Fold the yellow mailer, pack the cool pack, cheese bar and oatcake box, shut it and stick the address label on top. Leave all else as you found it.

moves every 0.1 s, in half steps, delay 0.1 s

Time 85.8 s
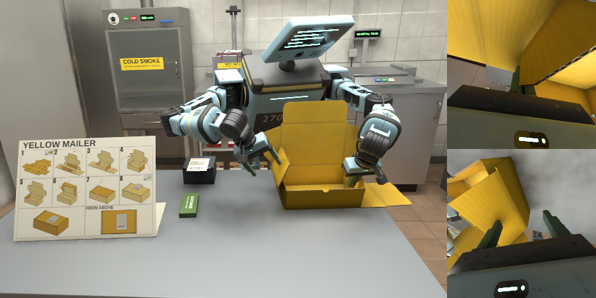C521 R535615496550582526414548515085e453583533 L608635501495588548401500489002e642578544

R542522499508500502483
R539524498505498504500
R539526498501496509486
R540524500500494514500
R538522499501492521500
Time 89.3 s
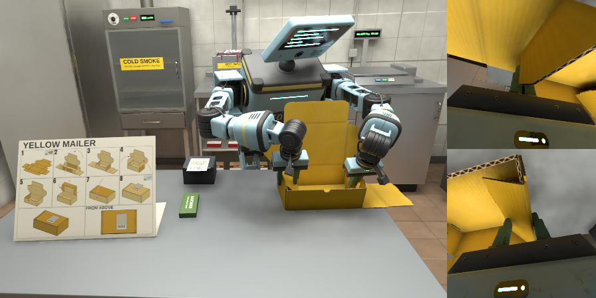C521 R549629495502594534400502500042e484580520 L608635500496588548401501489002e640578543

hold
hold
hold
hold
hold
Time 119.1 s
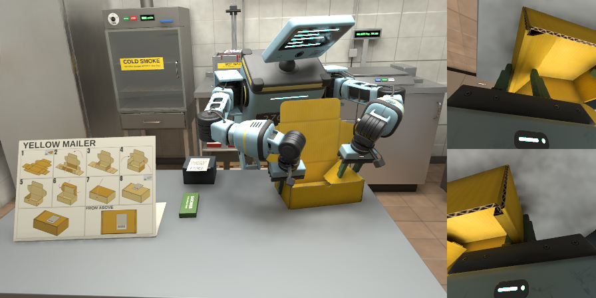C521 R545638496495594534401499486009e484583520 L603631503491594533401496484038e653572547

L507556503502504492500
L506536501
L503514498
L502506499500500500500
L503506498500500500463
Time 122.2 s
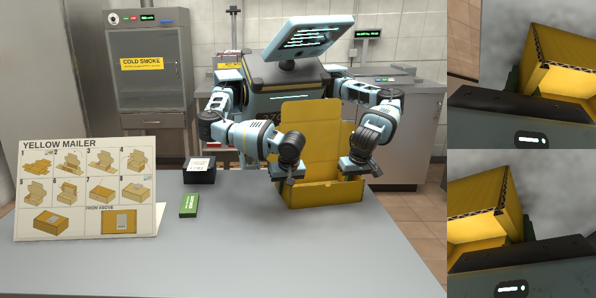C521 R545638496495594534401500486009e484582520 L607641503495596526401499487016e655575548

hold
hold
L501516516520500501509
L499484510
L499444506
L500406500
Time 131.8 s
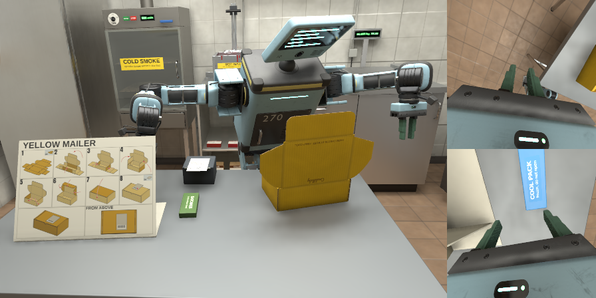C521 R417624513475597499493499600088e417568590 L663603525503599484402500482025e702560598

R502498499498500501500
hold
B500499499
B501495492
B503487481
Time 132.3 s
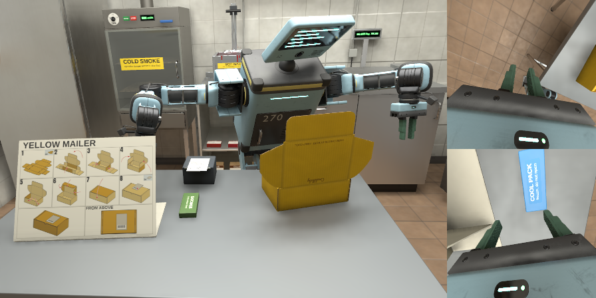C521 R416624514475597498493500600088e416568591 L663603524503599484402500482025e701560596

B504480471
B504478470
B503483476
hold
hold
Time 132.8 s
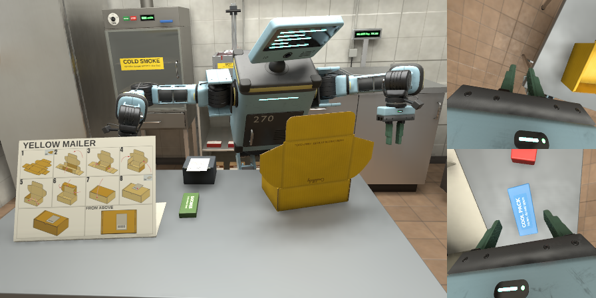C521 R397624524475597500502500600088e405568601 L643603512502599484400500491025e689560581

R507496500
hold
hold
hold
hold
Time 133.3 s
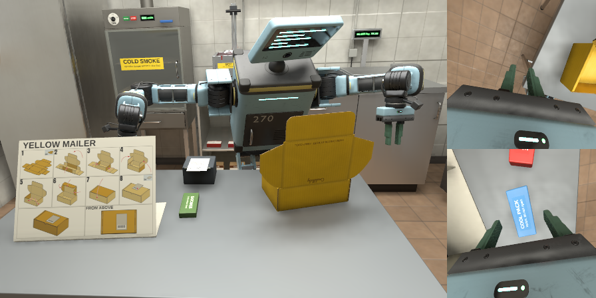C521 R398624523475597500502500600088e406568600 L645603512502599484400500491025e690560581

hold
R500528500
R500556500500498500500
R500566500501496502500
R500558500
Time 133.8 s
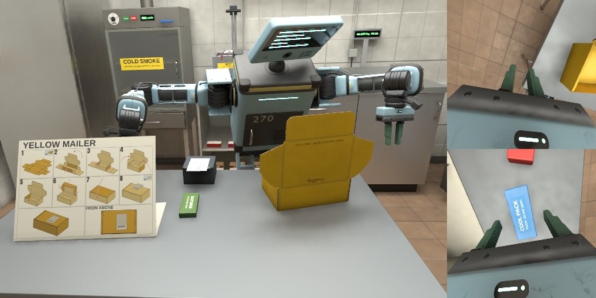C521 R398632523475597500501500600088e406569600 L645603512501599484400500491025e690560581

R500546500
R498534501
R500518500
R500506500
hold
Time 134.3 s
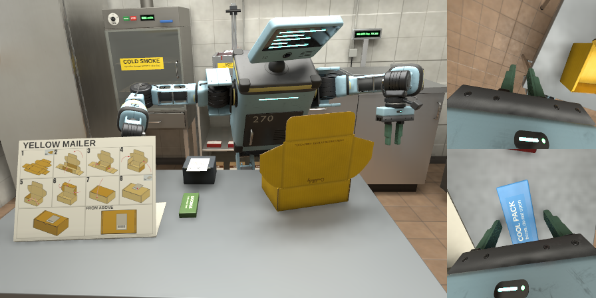C521 R398641523474597500500500600088e406569598 L645603512501599484400500491025e690560581

R500500500500500500495
hold
R500500500500500500495
R500498500500500500495
R500498500500500500495
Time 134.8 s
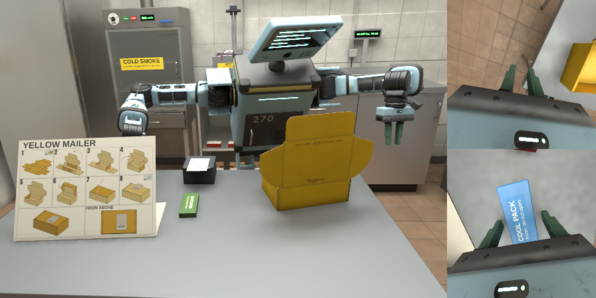C521 R398641524474597500500500600078e406569598 L645603512501599484400500491025e690560581

R500500500500500500495
R500500500500500500495
R500500500500500500495
R500500500500500500495
R500500500500500500495
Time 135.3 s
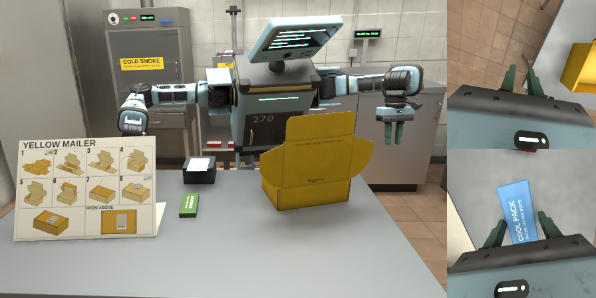C521 R398641524474597500500500600065e406569598 L645603512501599484400500491025e690560581

R500500500500500500495
R500500500500500500495
R500500500500500500495
R500500500500500500495
hold
R500500500500500500495
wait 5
R501498502
hold
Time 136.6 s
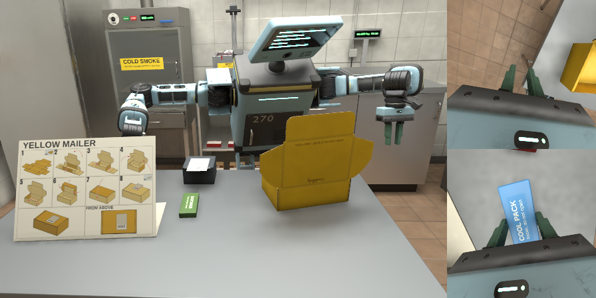C521 R398641524474597500500500600058e406569598 L645603512501599484400500491025e690560581

hold
R500500500
R500494500
R500458500
R502420499
R507404500500498500500
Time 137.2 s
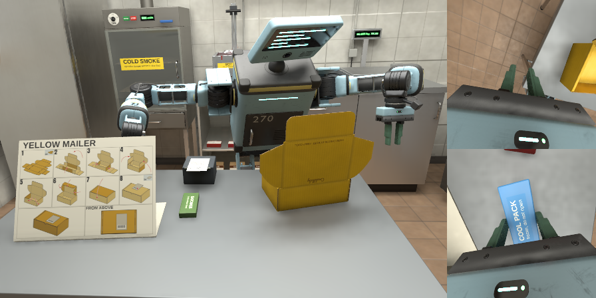C521 R398635524474597500500500600058e406568600 L645603512501599484400500491025e690560581

R518406498500494500500
R542422492500486500500
R568440487500478500500
R588460485500472500500
R599474483500468500500
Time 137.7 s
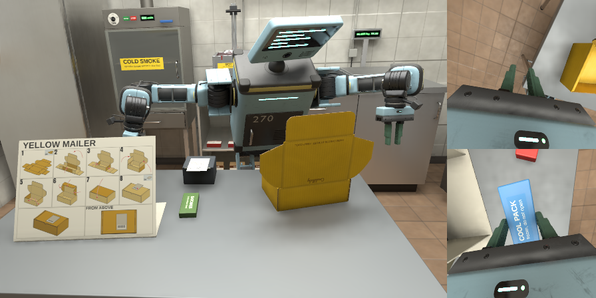C521 R409614522474597496487501599058e406568598 L645603512502599484400500491025e690560581

R602480481502466499500
R604482480502466499500
R605482482500466500500
R605480482500466500500
R603480483500466500500e516510430
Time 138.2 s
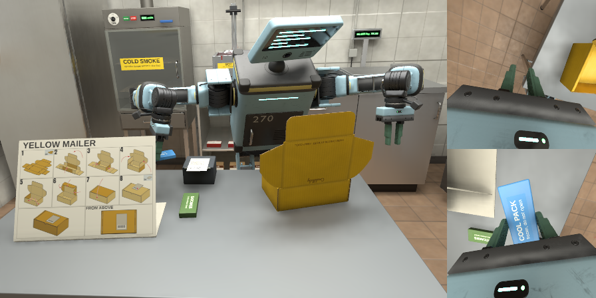C521 R437609517476596489457500590058e408571584 L645603512502599484400500491025e690560581

R602482481500466500500e521506426
R604484480500466500500e526500423
R605484482502466499500e535504418
R605486482500466500500e542508415
R605492482500466500500e544496421
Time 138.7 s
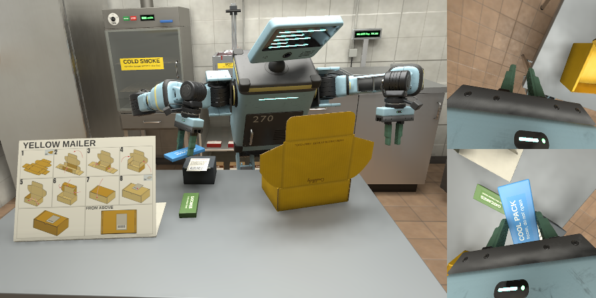C521 R465604512481597482431500572058e416573563 L645603512502599484400500491025e690560581

R605498482499466498500e547478429
R605502482499466498500e552472433
R605508482502466499500e556480432
R604510480502466499500e563476435
R602514481500466500500
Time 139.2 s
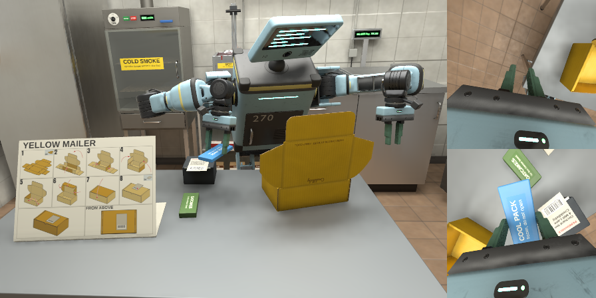C521 R494605508487597478412499547058e431567544 L645604512502599484400500491025e690560581

R604512480497466499500
R603518483499468498500
R603516483499466498500
R605516482500466500500
R605516482500466500500e581498459
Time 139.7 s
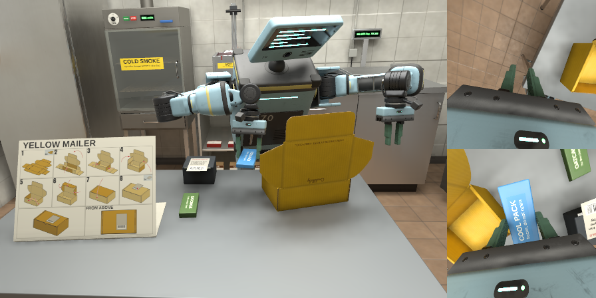C521 R522609503495597474402500517058e452568529 L645603512502599484400500491025e690560581

R605516482499466498500
R602516481499466498500
R602516481500466500500
R596514483500470500500
R560508490499480498500
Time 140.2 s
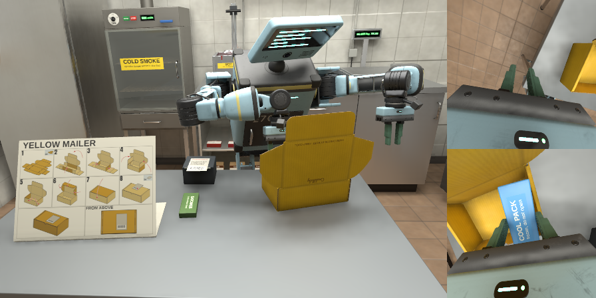C521 R550613498503597475401499486058e474569522 L645603512502599484400500491025e690560581

R521502496
hold
hold
hold
hold
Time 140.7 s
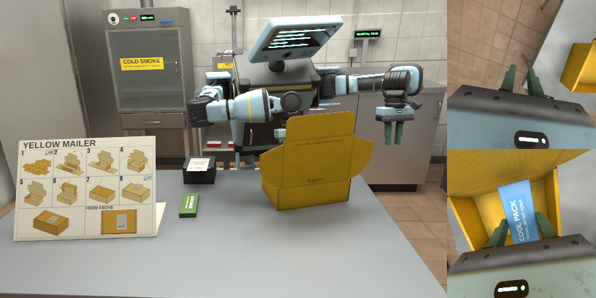C521 R555614497505597474402500480058e476570521 L645603512501599484400500491025e690560581

R500530500
R499562498
R499576496
R499572496
R501570497
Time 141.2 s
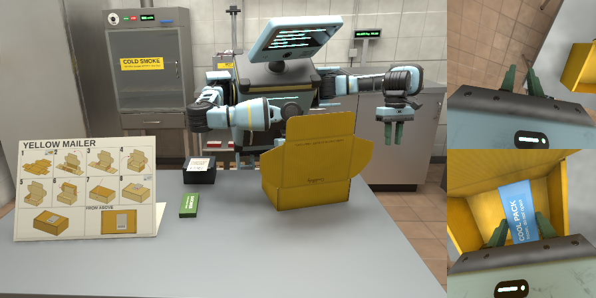C521 R555627496505597475402500480058e475577522 L645603512501599484400500491025e690560581

R502566499
R502548499
R500532500
R500516500
R500506500500500500516
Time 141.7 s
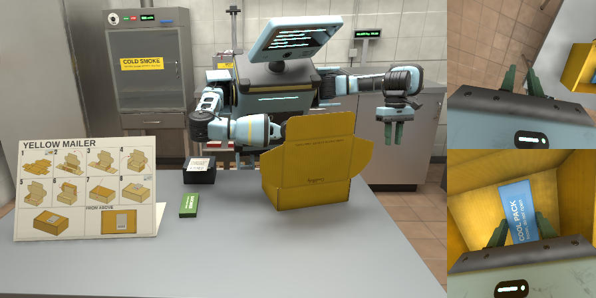C521 R555640496505597475402500480058e476583522 L645603512501599484400500491025e690560581

hold
hold
hold
hold
hold
R500452500
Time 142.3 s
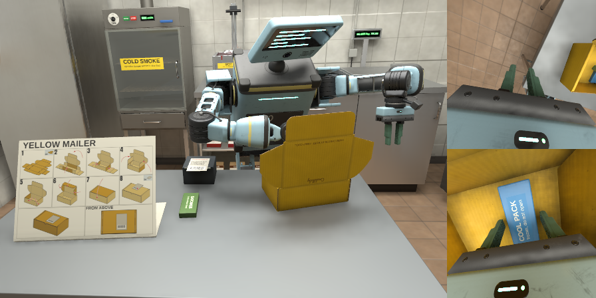C521 R555640496505597475402500480074e476583522 L645603512501599484400500491025e690560581

R498406501
R497386502500502500500
R486400504500504500512
R451432508500516500500
R413470516501526502500
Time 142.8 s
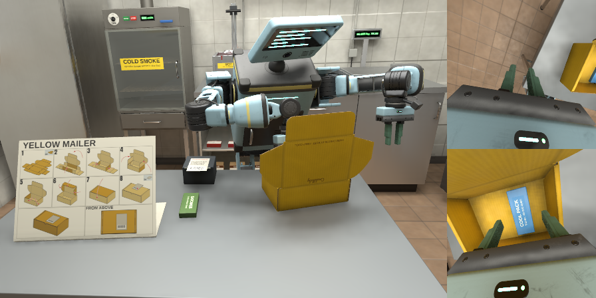C521 R550616497504596474401500486086e472571522 L645603512501599484400500491025e690560582

R394492521500532500500
R392498521500534500500
R392502521501534502500
R393502522503534501500
R391502523502534499500e417496549
